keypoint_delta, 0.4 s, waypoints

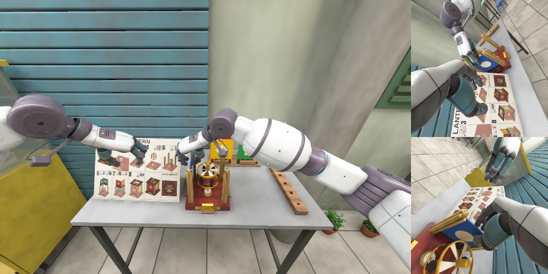R -65 383 484, -5 93 36, -100 -7 4, 23, tips 21 36 153, 34 80 155, 9 79 154. L -287 318 400, -14 92 37, -93 0 -36, 50, tips 21 -23 153, 34 -93 155, 9 -94 155. Base. Head 0 29. Camera 589, 0 48 88, 100 0 0

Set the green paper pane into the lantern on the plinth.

R508426504510503492489499499t500495500i500505499m500506501 L500500500496500498504500501t500501500 B500500500
